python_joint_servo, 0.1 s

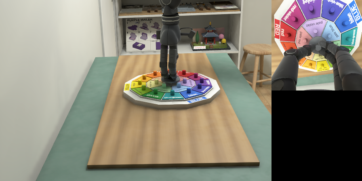R joints 121 28 -115 117 -70 20 79, 668 -84 78, 0 0 -100, -11 99 0, 7, tips 0 -14 175, 15 15 177, -15 16 177. Torso joints 523. Base. Camera 265 1132 510, 38 -85 -36, -92 -39 -4
arm.servo_j([2.111, 0.496, -2.000, 2.034, -1.219, 0.345, 1.384])
arm.gripper.move(0.007)
arm.move_thumb(0.000, -0.014, 0.175)
arm.move_index(0.015, 0.015, 0.177)
arm.move_middle(-0.015, 0.016, 0.177)
torso.move(0.523)
base.move(0.000, 0.000, 0.000)

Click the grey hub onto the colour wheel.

arm.servo_j([2.108, 0.494, -2.001, 2.034, -1.218, 0.342, 1.386])
arm.gripper.move(0.000)
arm.move_thumb(0.000, 0.007, 0.165)
arm.move_index(0.015, -0.001, 0.171)
arm.move_middle(-0.015, 0.000, 0.171)
